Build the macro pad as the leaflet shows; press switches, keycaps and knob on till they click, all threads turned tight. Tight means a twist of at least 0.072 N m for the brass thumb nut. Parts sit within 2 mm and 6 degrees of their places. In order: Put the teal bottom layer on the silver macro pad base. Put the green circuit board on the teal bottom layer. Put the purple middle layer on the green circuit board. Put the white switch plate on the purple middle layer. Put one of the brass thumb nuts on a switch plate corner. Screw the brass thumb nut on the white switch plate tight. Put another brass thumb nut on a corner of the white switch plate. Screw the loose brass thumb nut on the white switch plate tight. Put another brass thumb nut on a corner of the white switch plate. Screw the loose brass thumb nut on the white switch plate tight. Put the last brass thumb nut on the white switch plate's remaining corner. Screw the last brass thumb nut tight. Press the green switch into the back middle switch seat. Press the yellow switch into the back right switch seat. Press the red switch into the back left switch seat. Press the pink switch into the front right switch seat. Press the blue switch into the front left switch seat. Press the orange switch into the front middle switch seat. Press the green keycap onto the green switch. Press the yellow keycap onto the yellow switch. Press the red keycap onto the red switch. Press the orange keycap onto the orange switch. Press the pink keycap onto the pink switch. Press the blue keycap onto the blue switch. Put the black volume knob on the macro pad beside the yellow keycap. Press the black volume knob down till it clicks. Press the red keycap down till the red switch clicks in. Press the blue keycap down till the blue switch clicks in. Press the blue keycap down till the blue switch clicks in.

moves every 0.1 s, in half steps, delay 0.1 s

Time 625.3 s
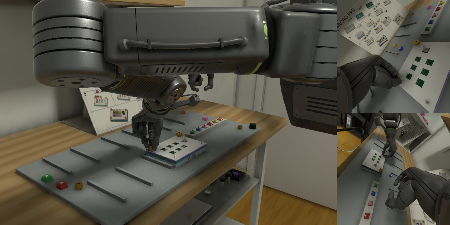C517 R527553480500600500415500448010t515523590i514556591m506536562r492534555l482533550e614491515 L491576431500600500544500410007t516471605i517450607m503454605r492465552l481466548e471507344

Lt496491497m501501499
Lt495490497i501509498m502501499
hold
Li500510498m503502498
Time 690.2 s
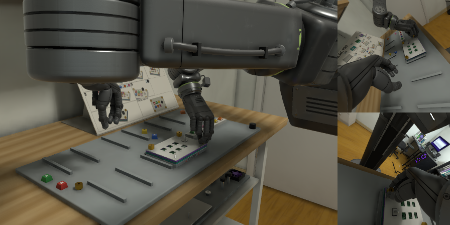C517 R524576442500600500544500410009t514527605i518552605m503547605r492534553l482534548e568509503 L469553408500600500469500405021t513478604i520443605m505444606r492466555l482467550e482501317

Rt498497500i504502500m498505500
Rt494499500i506498500m503506500
Rt490501500i507494500m506506500
Rt491502500m507505500
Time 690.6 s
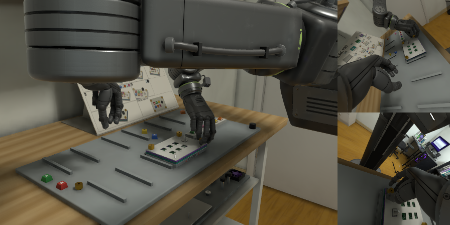C517 R525576442500600500544500410017t511524605i523554605m502553606r492534553l482534548e569509503 L469553408500600500469500405021t513478604i520443605m505444606r492466555l482467550e482501317

Rt496506499i501494499m505500499
Rt502510498i497494499m503495498
Rt506513498i495493499m501491498
Rt508510498m499491498
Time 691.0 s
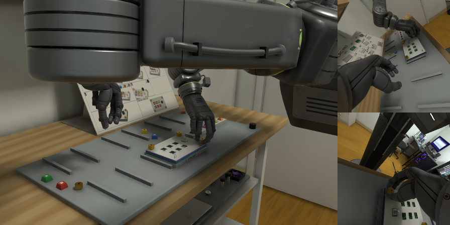C517 R524576443500600500544500410007t506529604i524546604m508553605r492534553l482534548e568509503 L469553408500600500469500405021t513478604i520443605m505444606r492466555l482467550e482501317

Rt507509499
Rt507509498i497498499
Rm498494498
Rt507510497i496498498m497494498
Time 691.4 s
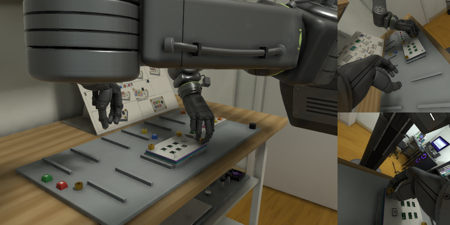C517 R524576442500600500544500410007t508529605i522546605m508550605r492534553l482534548e568509503 L469553408500600500469500405021t513478604i520443605m505444606r492466555l482467550e482501317

hold
Rt507511496i496497498m497493498
Ri497497498
Rt506512496i497496498m499493498
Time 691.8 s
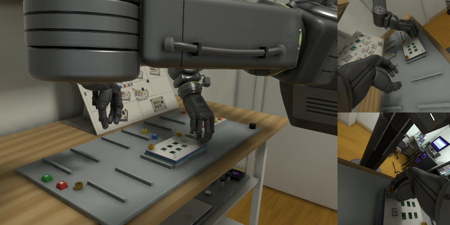C517 R524576443500600500544500410008t512528605i519549605m505548605r492534553l482534548e568509503 L469553408500600500469500405021t513478604i520443605m505444606r492466555l482467550e482501317

Rt502501500i499502500m498499501
Rt502498500i501504501m496501501
Rt501496499i502505500m496503500
Rt500497500i503503500m497504500
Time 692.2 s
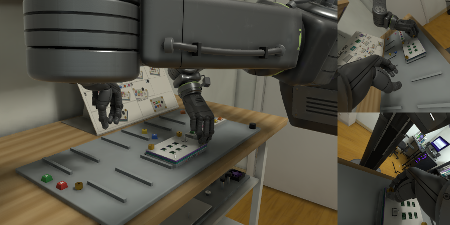C517 R524576443500600500544500410011t514526605i518553605m502548606r492534553l482534548e568509503 L469553408500600500469500405021t513478604i520443605m505444606r492466555l482467550e482501317

Rt495498500i505500500m501506500
Rt491500500i507496500m505506500
Rt490502500i506494500m508506500
Rt494504500i503494500m506502500
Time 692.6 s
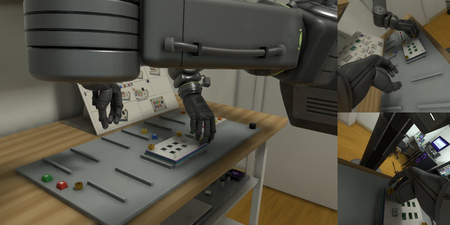C517 R524576442500600500544500410016t509524605i525553605m503554605r492534553l482534548e568509503 L469553408500600500469500405021t513478604i520443605m505444606r492466555l482467550e482501317

Rt500508499i498494499m504497499
Rt505512498i495493498m501492498
Rt506513498i494493498m500491498
Rt507509498i497497499m499493498
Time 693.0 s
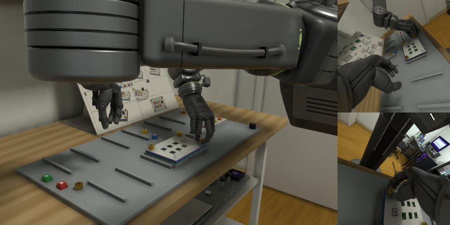C517 R524576443500600500544500410006t506530605i523546604m508551604r492534553l482534548e568509503 L469553408500600500469500405021t513478604i520443605m505444606r492466555l482467550e482501317

Rt507509498
Rt508509498i498498499
Rt507510497i497498498m497494498
Rt507510497i496498499
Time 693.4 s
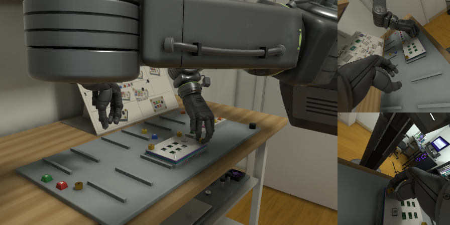C517 R524576442500600500544500410007t508529605i522547605m508550605r492534553l482534548e568509503 L469553408500600500469500405021t513478604i520443605m505444606r492466555l482467550e482501317

Rt507511497m497493499
Ri496497499m498493499
Rt506512496i497496498
Rm499494498
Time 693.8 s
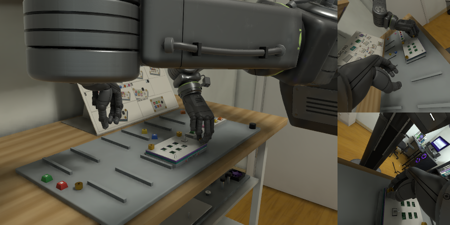C517 R524576442500600500544500410008t512528606i519550605m505548605r492534553l482534548e568509503 L469553408500600500469500405021t513478604i520443605m505444606r492466555l482467550e482501317

Rt502508497i499497498m498497499
Rt501501499i501502500m496501500
Rt501496499i502505500m496503500
Rm497503500
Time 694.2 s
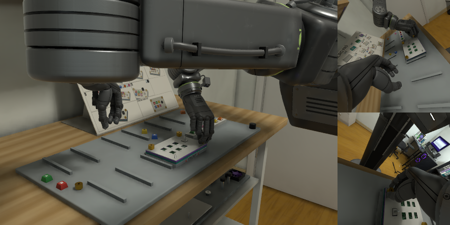C517 R524576443500600500544500410009t514527605i518552605m502547605r492534553l482534548e568509503 L469553408500600500469500405021t513478604i520443605m505444606r492466555l482467550e482501317

Rt500497500i502503500m499503500
Rt498498500i503501500m500503500
Rt497499500i503499500m501503500
Rt501500500i499500500m500499500
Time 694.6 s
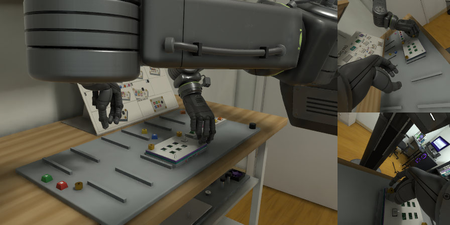C517 R525576442500600500544500410017t514524605i521555605m500551605r492534553l482534548e569509503 L469553408500600500469500405021t513478604i520443605m505444606r492466555l482467550e482501317

Rt500499500i498501500m502502500r500500501
Rt499499500m503504500r500500502l500499502
Rm503505500
Rt499505500i500496500m503496500
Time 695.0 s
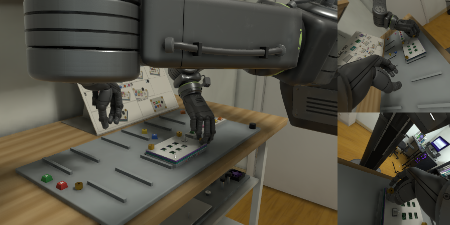C517 R524576442500600500544500410019t513523605i520556605m503554605r492534555l482533549e568509503 L469553408500600500469500405021t513478604i520443605m505444606r492466555l482467550e482501317

Rm502495500
Rt500506500
Rt500501500i500496500m501495500
Ri500496501m500499500
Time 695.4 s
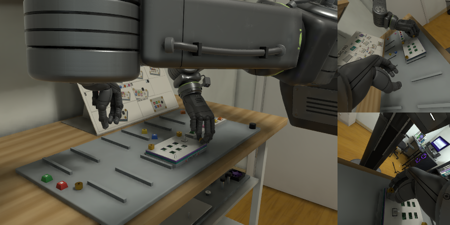C517 R524576443500600500544500410012t513527605i520552605m505551606r492534555l482533550e568509503 L469553408500600500469500405021t513478604i520443605m505444606r492466555l482467550e482501317

Ri500496500
Ri500495500m500500499
Rt500504499i500498499m500497499
Rt501509497i499496498m500495498r500500499l501500499
Rr500500497l501500498
Rt500508498
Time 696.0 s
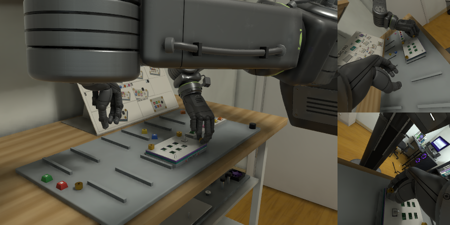C517 R524576442500600500544500410010t513527605i520549606m505549606r492534555l482533550e568509503 L469553408500600500469500405021t513478604i520443605m505444606r492466555l482467550e482501317

Rl500500498
Rr500500498l500500498
Rr500500498
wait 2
Rr499501498l500501499
hold
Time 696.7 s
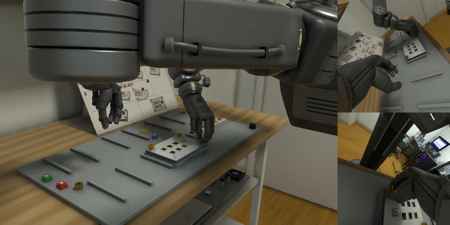C517 R524576442500600500544500410009t513527605i520549605m505549605r492535550l482533545e568509503 L469553408500600500469500405021t513478604i520443605m505444606r492466555l482467550e482501317

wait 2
Rt500505499i500498499m499498499r500500501l500500501
Rt500496500i503503500m497503500r500500502l500500502
Rt500495500m498504500
Rt498496500i504502500m500504500r500500502l501499502
Rt496498500i504499500m503504500r500499502
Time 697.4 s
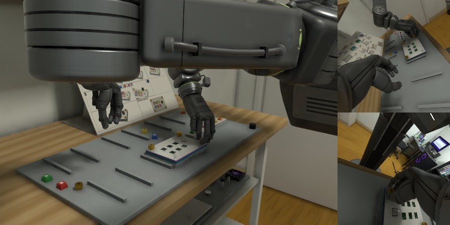C517 R524576443500600500544500410015t513524605i523551605m503552605r491535551l482534547e568509503 L469553408500600500469500405021t513478604i520443605m505444606r492466555l482467550e482501317

Rt494500500i503497500m505503500l501500502
Rt496502500i501496500m504501500r500500502
Rt499505500i499495500m503498500l500500501
Rt502510499i496494499m501493499
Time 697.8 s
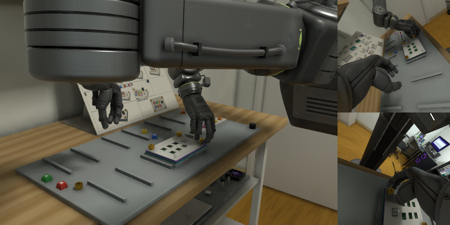C517 R524576442500600500544500410015t507524605i526548605m508555605r491534554l482533549e568509503 L469553408500600500469500405021t513478604i520443605m505444606r492466555l482467550e482501317

Rt504513497i495493498m500491498
Rt506510498i496496499m499492498l500500501
Rt506509498
Ri497497499m498494498r500500501
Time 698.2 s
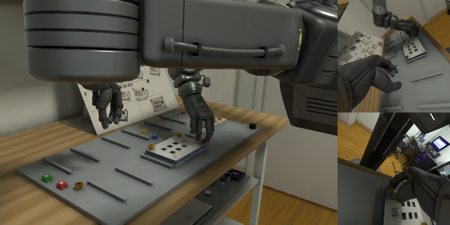C517 R524576443500600500544500410007t509528605i523545605m509550605r491534554l482533549e568509503 L469553408500600500469500405021t513478604i520443605m505444606r492466555l482467550e482501317

Rt505510497i497497498m497494498
Rt505510497i496497498m497493498
Rt505511497i496497498m497493498
Rt505511497i496497498m497493498
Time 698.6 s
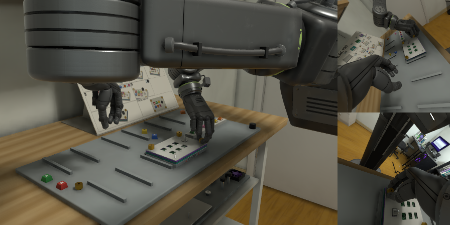C517 R524576442500600500544500410008t512528605i520548605m507549605r491534555l482533550e568509503 L469553408500600500469500405021t513478604i520443605m505444606r492466555l482467550e482501317

Rm497493498
Rt504511496i497496498m498493498
Rt502500500i499501500m498500500
Rt502496500i501504500m497502500
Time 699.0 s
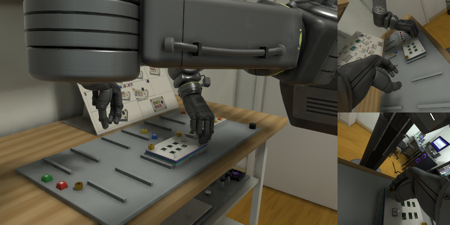C517 R524576443500600500544500410007t516529605i517550605m503546605r491534555l482533550e568509503 L469553408500600500469500405021t513478604i520443605m505444606r492466555l482467550e482501317

Rt502495500i502504500m497504500
Rt499496500i504502500m498504500
Rt495497500i506499500m502506500
Rt491499500i507495500m506506500
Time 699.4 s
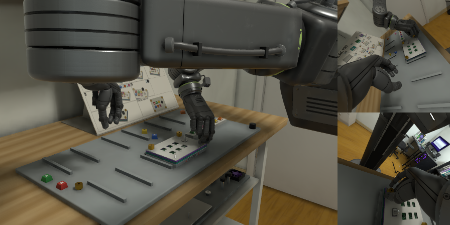C517 R524576442500600500544500410016t517524605i519554605m500550605r491534555l482533550e568509503 L469553408500600500469500405021t513478604i520443605m505444606r492466555l482467550e482501317

Rt490500500i506494500m508505500
Rt494503500i502494500m506501500
Rt499508499i498494499m503496499
Rt503513497i495493498m501492498
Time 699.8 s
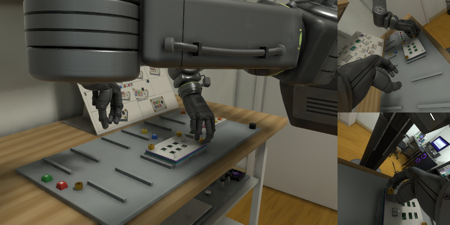C517 R524576442500600500544500410014t507524605i526548606m508555605r491534555l482533550e568509503 L469553408500600500469500405021t513478604i520443605m505444606r492466555l482467550e482501317

Rt506512498i495495499m499491498
hold
Rt506509498i497497499
Ri497497498m498494498
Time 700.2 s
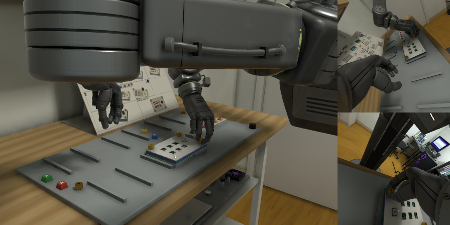C517 R524576442500600500544500410007t509528605i522546606m509550605r491534555l482533550e568509503 L469553408500600500469500405021t513478604i520443605m505444606r492466555l482467550e482501317

Rt506510497i497497498m497493498
Ri496497498m497493498
Rt506511496i496497498m497493498
Rm498493498
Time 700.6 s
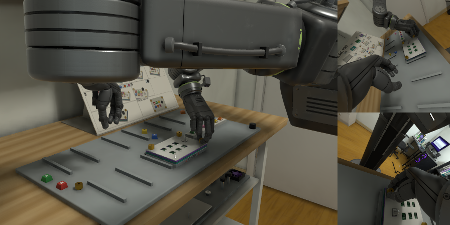C517 R524576442500600500544500410008t513528605i519548605m506549605r491534555l482533550e568509503 L469553408500600500469500405021t513478604i520443605m505444606r492466555l482467550e482501317

Ri497496498m498493498
Rt502500500i499501500m498498500
Rt502498500i500503500m497500500
Rt503496500i502505500m496503501
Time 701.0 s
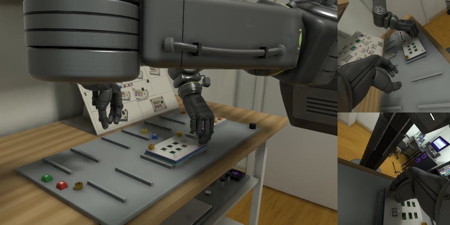C517 R524576442500600500544500410009t516527605i517551606m503547605r491534555l482533550e568509503 L469553408500600500469500405021t513478604i520443605m505444606r492466555l482467550e482501317

Rt501496500i503503500m497503500
Rt497496500i505500500m500505500
Rt492498500i507496500m505506500
Rt490500500i506494500m508506500
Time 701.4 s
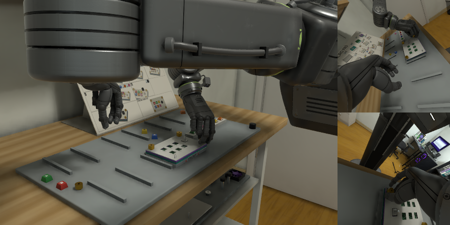C517 R524576443500600500544500410016t516523605i521554605m501551605r491534555l482533550e568509503 L469553408500600500469500405021t513478604i520443605m505444606r492466555l482467550e482501317

Rt492502500i503494500m507503500
Rt497506499i499494499m504498499
Rt502511498i496493498m501493498
Rt504513497i495493498m500491498
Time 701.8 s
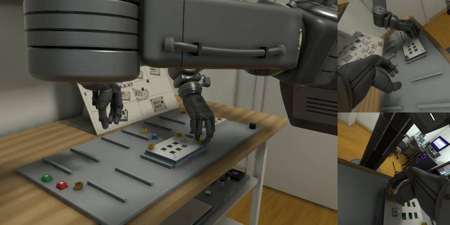C517 R524576442500600500544500410011t508526604i525546605m508554605r491534555l482533550e568509503 L469553408500600500469500405021t513478604i520443605m505444606r492466555l482467550e482501317

Rt506510498i496496499m499492498
Ri497497499
Rt506509498i497498499m498494498
Rm497494498
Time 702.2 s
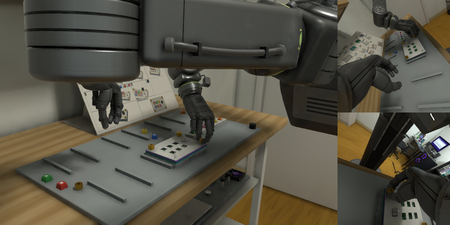C517 R524576442500600500544500410007t510528605i522546605m509550605r491534555l482533550e568509503 L469553408500600500469500405021t513478604i520443605m505444606r492466555l482467550e482501317

Rt506510497i497497498m497493498
Rt505511497i496497498m497493498
Rt505511497m497493498
Ri497496498m498493498
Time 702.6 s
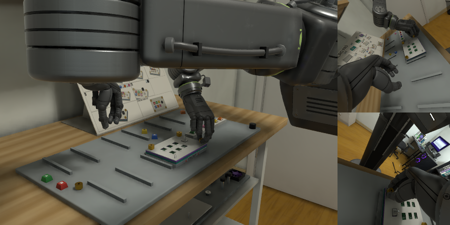C517 R524576442500600500544500410008t513528605i519549605m506549605r491534555l482533550e568509503 L469553408500600500469500405021t513478604i520443605m505444606r492466555l482467550e482501317

Ri498496498m499493498
Rt502499500i499502500m498500501
Rt503496500i501505500m496502500
Rt502496500m496503500
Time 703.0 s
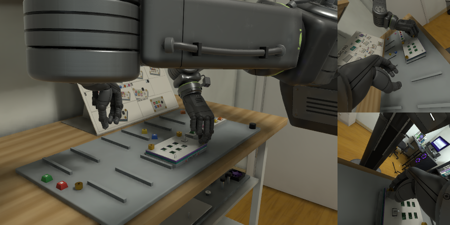C517 R524576442500600500544500410009t516527605i517551605m503547606r491534555l482533550e568509503 L469553408500600500469500405021t513478604i520443605m505444606r492466555l482467550e482501317

Rt499496500i504502500m499504500
Rt494497500i506498500m503506500
Rt490499500i508494500m507506500
Rt491500500i505494500m507505500
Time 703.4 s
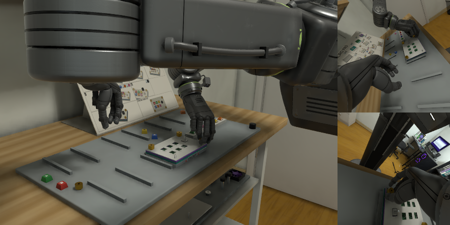C517 R524576443500600500544500410017t514523605i522553605m502552605r491534555l482533550e569509503 L469553408500600500469500405021t513478604i520443605m505444606r492466555l482467550e482501317

Rt495504499i501494499m505500499
Rt500510498i497494499m502495499
Rt504514497i495493498m500491498
Rt506511498m499491498
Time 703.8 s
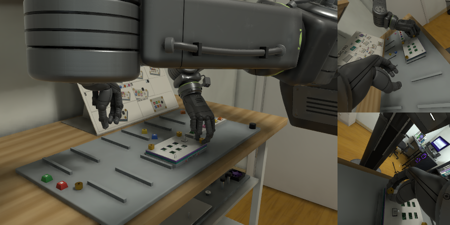C517 R524576443500600500544500410008t508528604i524545605m508552605r491534555l482533550e568509503 L469553408500600500469500405021t513478604i520443605m505444606r492466555l482467550e482501317

Ri497497499
Rt506509498i497497499
Ri497498499m498494498
Rt506510497i496498498m497493498
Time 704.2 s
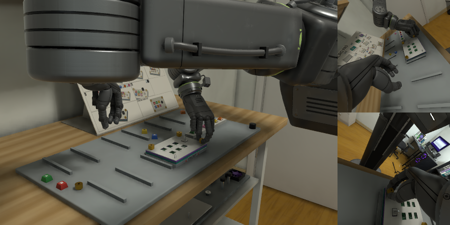C517 R524576442500600500544500410007t510528605i522546605m508550605r491534555l482533550e568509503 L469553408500600500469500405021t513478604i520443605m505444606r492466555l482467550e482501317

hold
Ri496497498m497493498
Rt505511496m498493498
Ri497496498m498493498
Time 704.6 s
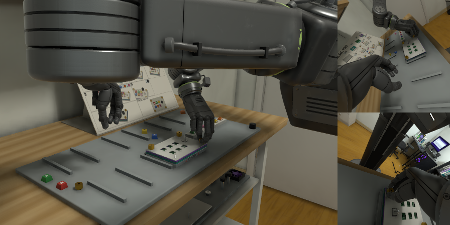C517 R524576442500600500544500410008t514528605i519549605m505548605r491534555l482533550e568509503 L469553408500600500469500405021t513478604i520443605m505444606r492466555l482467550e482501317

Rt503500500i499501500m498499500
Rt502497500i500504500m496501500
Rt502495500i502505500m496503501
Rt500496500i503503500m498504500
